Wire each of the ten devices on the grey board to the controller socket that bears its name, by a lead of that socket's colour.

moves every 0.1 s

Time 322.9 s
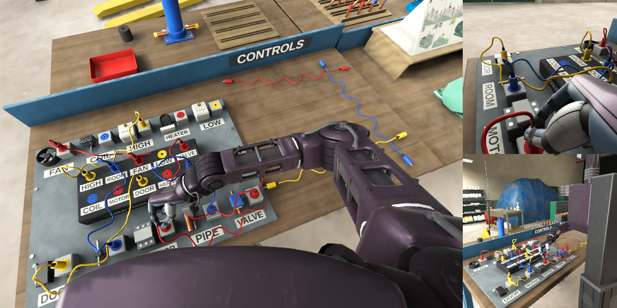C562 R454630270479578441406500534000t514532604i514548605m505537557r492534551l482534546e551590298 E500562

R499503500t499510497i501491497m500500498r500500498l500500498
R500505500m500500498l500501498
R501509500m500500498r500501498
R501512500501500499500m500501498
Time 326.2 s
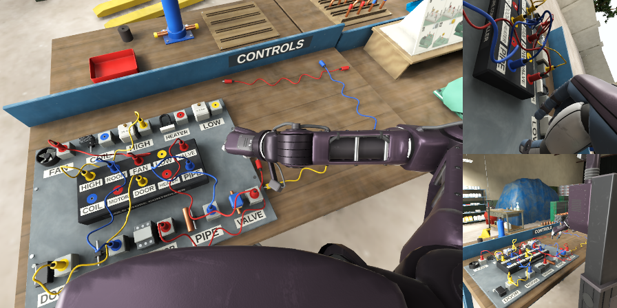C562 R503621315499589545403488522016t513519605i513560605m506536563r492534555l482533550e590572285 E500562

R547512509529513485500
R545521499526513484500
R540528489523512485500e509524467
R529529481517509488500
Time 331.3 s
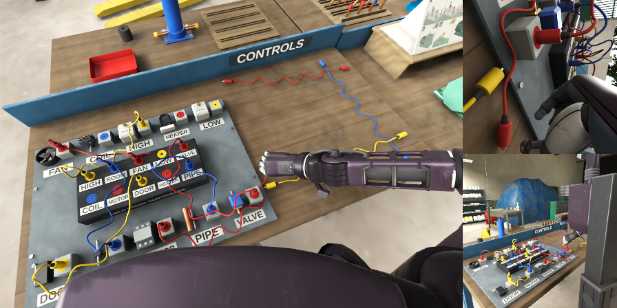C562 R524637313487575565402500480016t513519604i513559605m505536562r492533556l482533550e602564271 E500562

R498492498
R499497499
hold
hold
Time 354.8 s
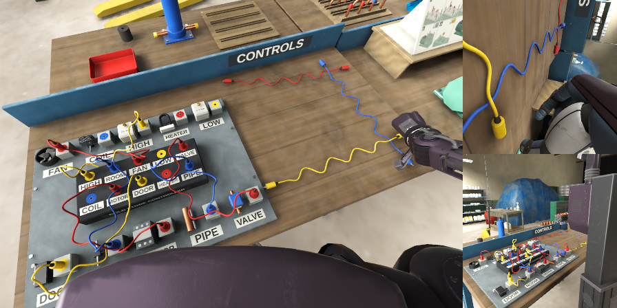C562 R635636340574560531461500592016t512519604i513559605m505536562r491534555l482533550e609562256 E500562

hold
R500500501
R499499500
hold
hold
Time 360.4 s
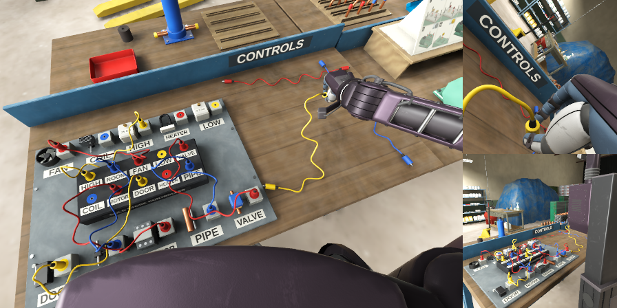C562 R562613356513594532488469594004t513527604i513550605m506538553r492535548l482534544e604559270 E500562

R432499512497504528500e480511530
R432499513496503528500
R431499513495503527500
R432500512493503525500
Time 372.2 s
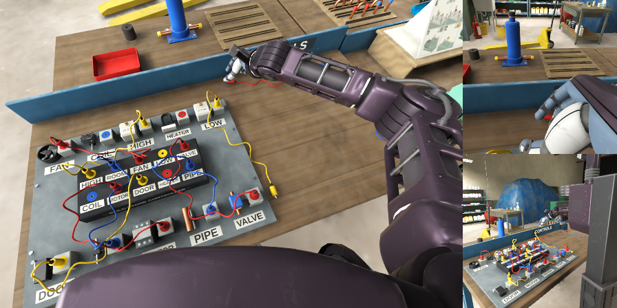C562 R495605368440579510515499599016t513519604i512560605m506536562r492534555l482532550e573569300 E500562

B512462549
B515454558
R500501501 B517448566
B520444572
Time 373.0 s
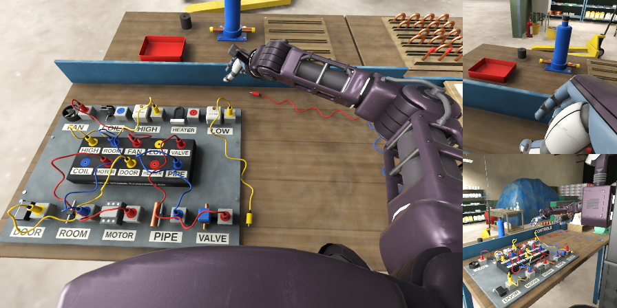C562 R495605368440579510515499599016t513519604i512560605m506536562r492534555l482532550e572569300 E500562

B519445571
B518449566
B516455558
B512463546
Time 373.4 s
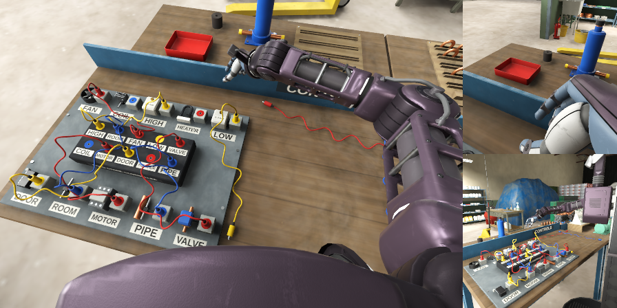C562 R494605368440579510515499599016t513519604i512560605m506536562r492534555l482532550e571569300 E500562

B508472535
B505482523
B502492510
hold
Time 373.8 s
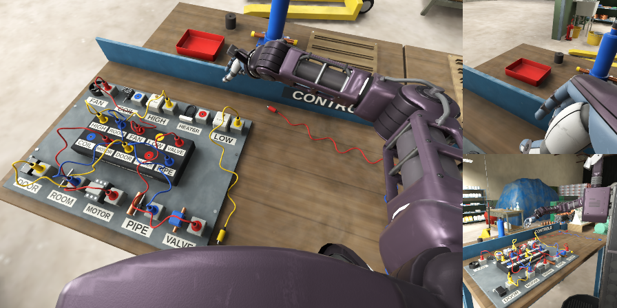C562 R494605368440579510515499599016t513519604i512560605m506536562r492534555l482532550e571569300 E500562

hold
hold
hold
R501491495
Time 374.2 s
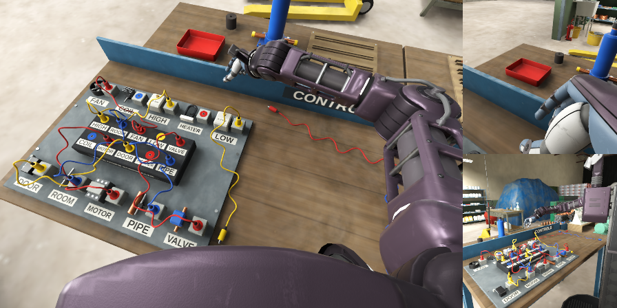C562 R495605368440579510515499599016t513519604i512560605m506536562r492534555l482532550e572569300 E500562

R500481488499500499500
R500471478496502497500
R501467468492504494500
R500468453487506490500e504467505
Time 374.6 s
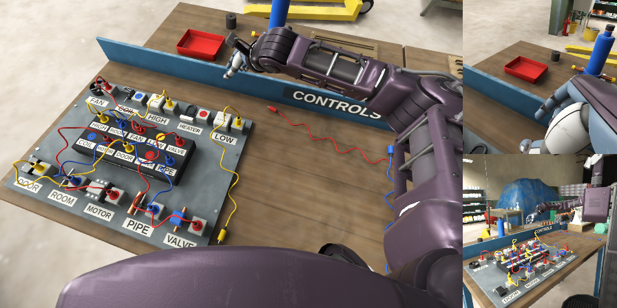C562 R495595360443582507518504598016t513519604i512560605m506536562r492534555l482532550e575563300 E500562

R499475442483509487500e497452509
R498483433479512484500
R498492430477514481500
R498497430476517479500e460404506
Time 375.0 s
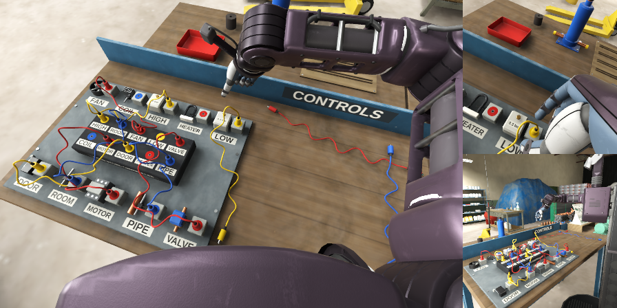C562 R495588334460591491535524590016t513519604i512560605m506536562r492534555l482532550e570542304 E500562

R501498433477521478500e449408499
R501499436477522479500e445430493
R501499438477523479500e444447490
R501500440478524480500e445458487
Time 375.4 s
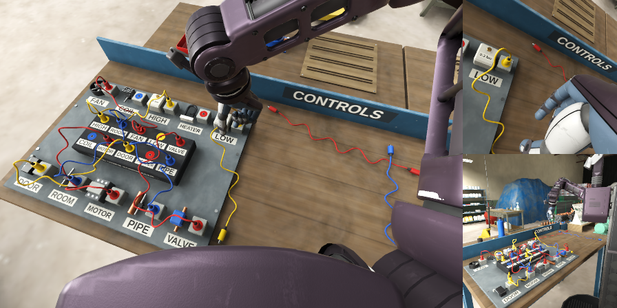C562 R497588307482593470568534564016t513519604i512560605m506536562r492534555l482532550e550511303 E500562

R500502442478525482500e450471487
R500507442478527483500e454483490
R500515445479527484500e464504501
R500529452479527485500e478533518
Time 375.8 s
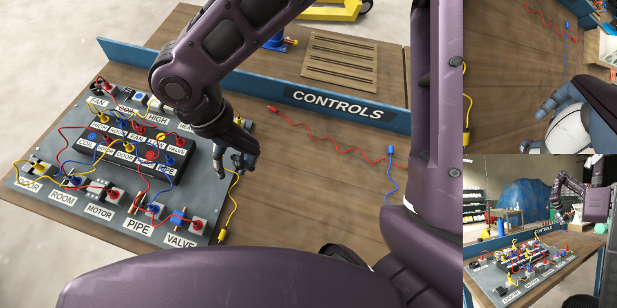C562 R497591283488585448593528524016t513519604i512560605m506536562r492534555l482532550e532504300 E500562

R500542460479527486500e490557529
R500553471479527488500e500573531
R500558483482525490500e506577524
R500560490484522491500e511575516
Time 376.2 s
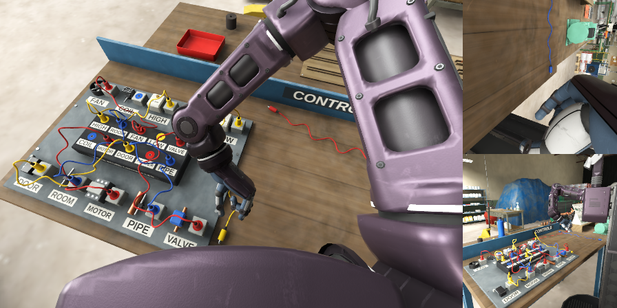C562 R497611270479569431598512482016t513519604i512560605m506536562r492534555l482532550e530531311 E500562

R500557495487519493500
R500550496491514496500
R499540497495509498500
R498527498498504499500
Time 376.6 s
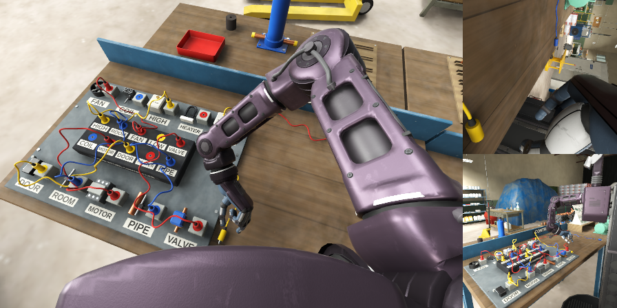C562 R496633268468560427592501461016t513519604i512560605m506536562r492534555l482532550e533556312 E500562

R499516499
R499507499
R499502499
R499500499500500500500
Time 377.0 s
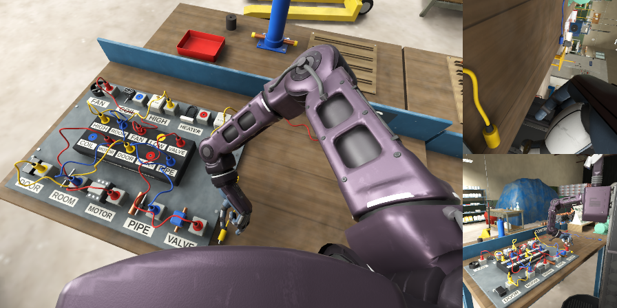C562 R496637268468560427591500460016t513519604i512560605m506536562r492534555l482532550e532560311 E500562

hold
R498501500i500499500
R492509500t501505499i501495499r500500499
R486517498t500503500i500497500r500499500e491521495
R487520497t500504500i500497500e495527493
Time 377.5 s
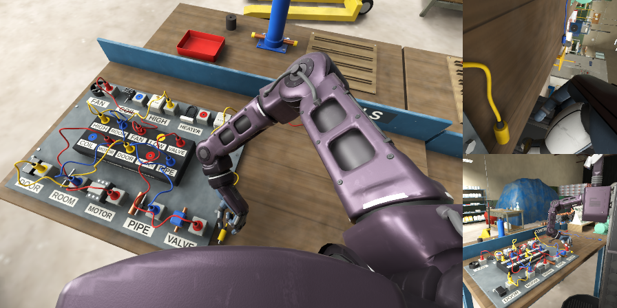C562 R494640268468560427592500460011t513522604i513557605m506536562r492534555l482532550e530564310 E500562

R492519496t500500501i500500501r500500501e500526493
R501512495t500503500i500497500r500501500
R507505494t500499500i500501500
R509503495500500500500i500501500
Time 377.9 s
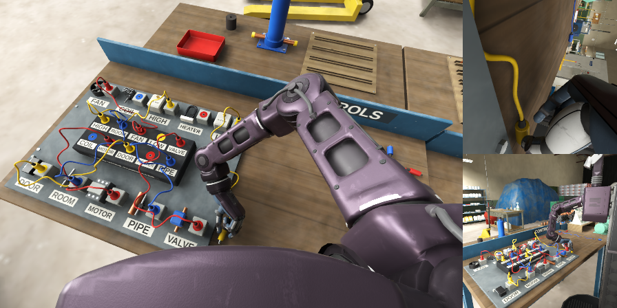C562 R493646266468560427592500460009t513524604i513555605m506536562r492534555l482532550e531571309 E500562

R507505497i500501500
R504507498
R501507498
hold
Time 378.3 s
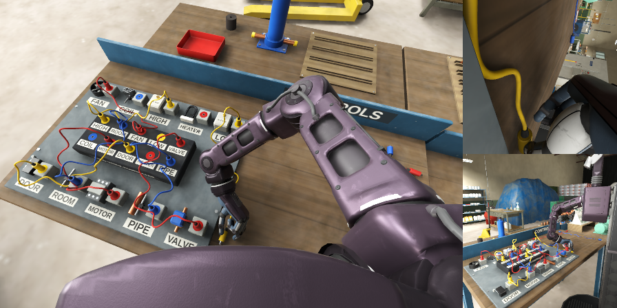C562 R495648266467560427591500460014t507520604i513557605m506536562r492534555l482532550e532572308 E500562

R500503498t507503501
Rt509504501
Rt510505501
Rt511506500
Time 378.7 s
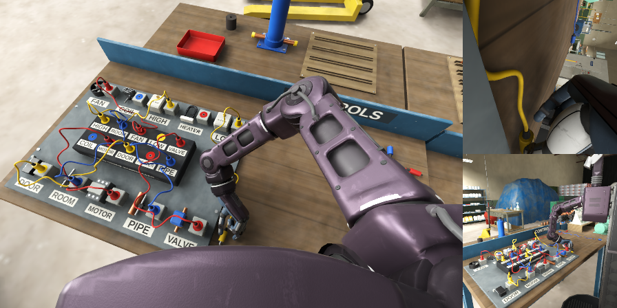C562 R495648266467560427591500459015t509519605i513557605m506536562r492534555l482532550e533572308 E500562

hold
Rt500501499
R500500499500499500500t499500500
R499501499500494500500t498499500
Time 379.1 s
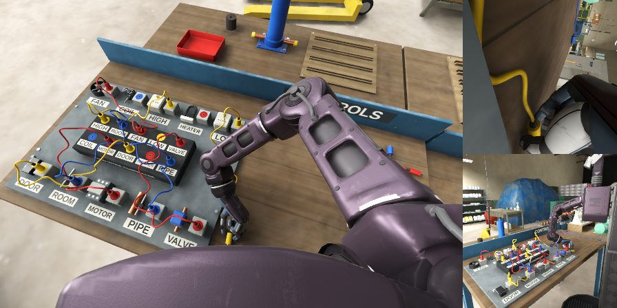C562 R495648265468560426592500461010t515523604i513557605m506536562r492534555l482532550e532572308 E500562

R498501498500488500500t498499500
R498502498500486499500
R499502498500488499500t499499500
R499501499500492500500
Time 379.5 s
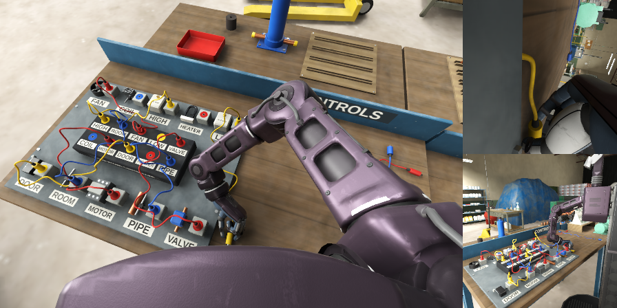C562 R496649265482560422597499477011t512522604i513556605m506536562r492534555l482532550e525573307 E500562

hold
hold
Rt500505500i500496500
hold
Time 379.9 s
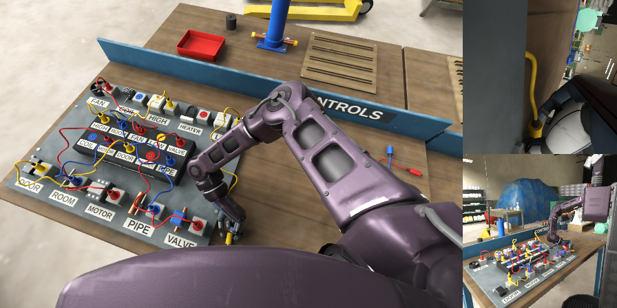C562 R495649265483560421598500479009t512524605i513555605m506536562r492534555l482532550e524573307 E500562

Ri500495500
Rt501505500i501495500
Rt501505500i501494500
Rt500501500i500497500
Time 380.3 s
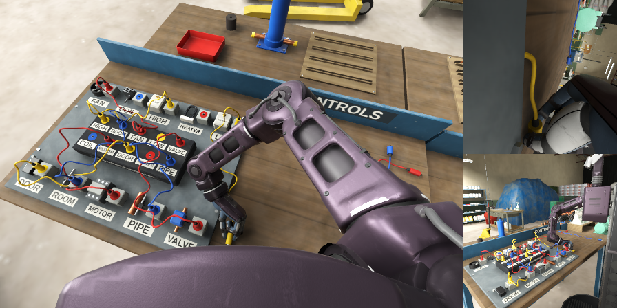C562 R496649265483560421598500479004t512527605i513553606m506536562r492534555l482532550e524573307 E500562

Rt501504498i501493497
Rt501509497i502489496m500500498r500500498l501501498
R499499499t501512496i502487495m500500497
R499492499t501510497i501490497r500500498e499490503
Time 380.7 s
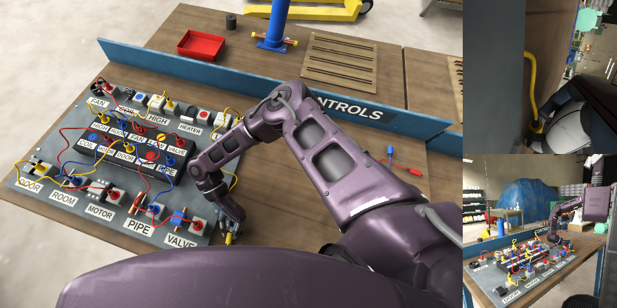C562 R495649265483560421598500479003t512528604i513551605m506536560r492534554l483533548e524573307 E500562

R499483500t501509497i501492497m500500497r500500498l500500498
R496476504t501505499i501496499m500500497r500500498l500500498e498478506
R493473508r500500498e494474506
R492476508m500500498r500500498l500500498e490476504
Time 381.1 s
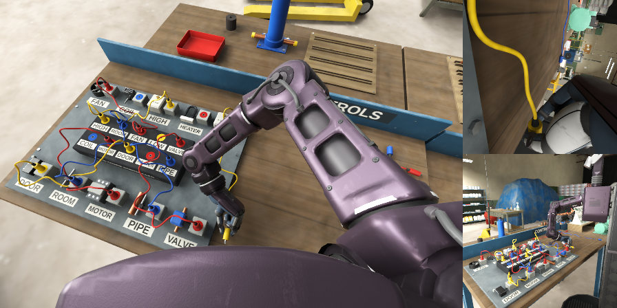C562 R494639267483560422598500479004t513527604i513552605m506536557r492534552l482533546e523565309 E500562

R493482507m500501499l500501499e490481502
R496490504e494489501
hold
hold
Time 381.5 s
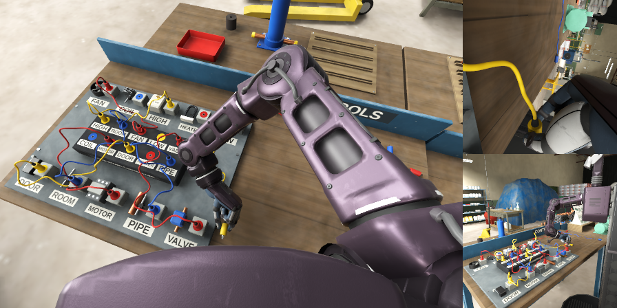C562 R492635268483560422598500479004t513527605i513552605m506537556r492534550l482534545e521559310 E500562

hold
hold
hold
R499490500
R498478501500500501500
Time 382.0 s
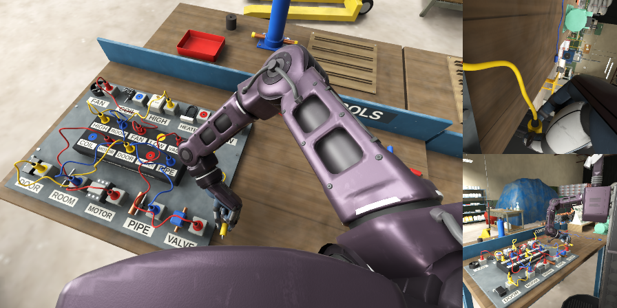C562 R492634268483560421598500479004t513528605i513552605m506537556r492534550l482534545e521558310 E500562

R498466503502500507500e518475506
R497457505503499515500t501506498i501493498r500501499e531467507
R494449510506497523500t501507498i501492498m500500499l500500499e532452504
R489446515508495528500t501509497i501491497m500500498r500501498e533448500
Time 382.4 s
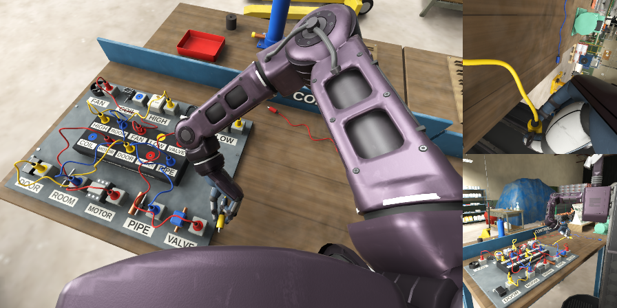C562 R491617271473559424596520481004t513528604i513552605m506537556r492535550l482534545e531544312 E500562

R483453522510493531500t501510497i501490497l500501498e530457496
R478463528511491532500t501511496i501489496m500500498r500501498
R474475533513489531500
R472484536514488531500i502489496
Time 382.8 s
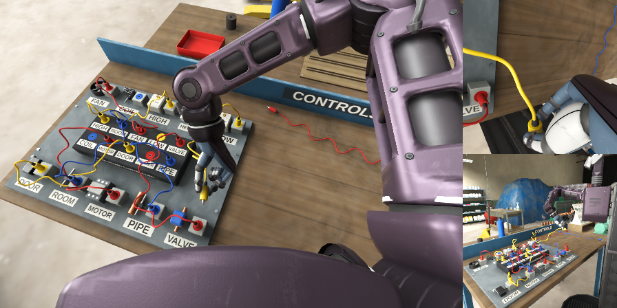C562 R482600283456556429579562500003t513528604i513551605m506537554r492536548l482535543e542530311 E500562

R473493536516486529500
R473498535518485528500
R472500534519484526500
R473500533520484524500
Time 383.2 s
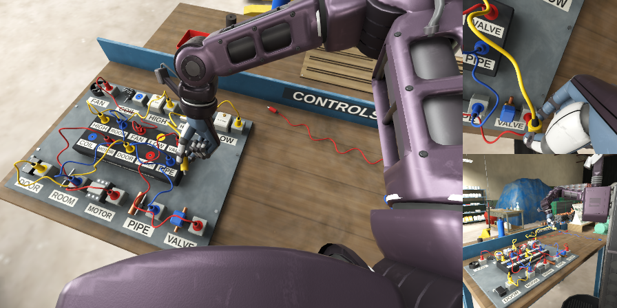C562 R471598298450554432545583532003t513528604i513551605m506537553r492536548l482535543e545533311 E500562

R473501533522483523500
R474501533523483522500
R473502533524482520500
R473503533526482519500
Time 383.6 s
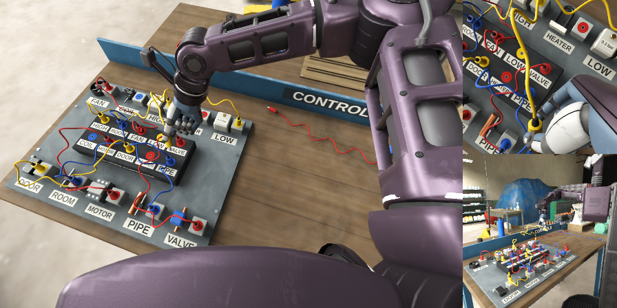C562 R460598312449559437508576565003t513528604i513551605m506537553r492536548l482535543e546537311 E500562

R472507533527482518500
R473512533527483516500
R473522532528483515500
R475531529529484514500
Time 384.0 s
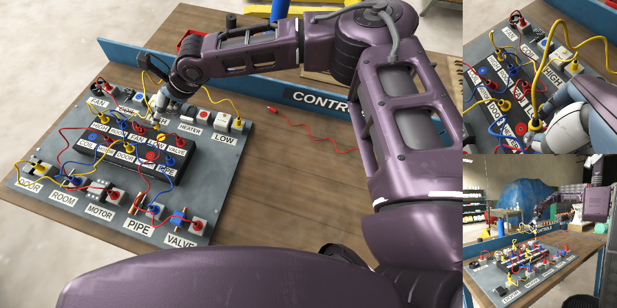C562 R450603327449569449473543586003t513528604i513551605m506537553r492536548l482535543e542546312 E500562

R479541523528485512500
R485546516525487510500
R490545509519491507500e491537494
R494541504512494504500
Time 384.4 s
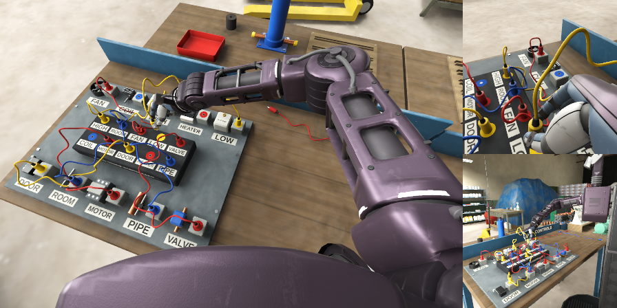C562 R443620335447577465453507588003t513528604i513551605m506537553r492536548l482535543e538561311 E500562

R496531501506497502500
R498519501
R499509500t500509497i501491497m500501499r499500499
Rt500506499i500495499
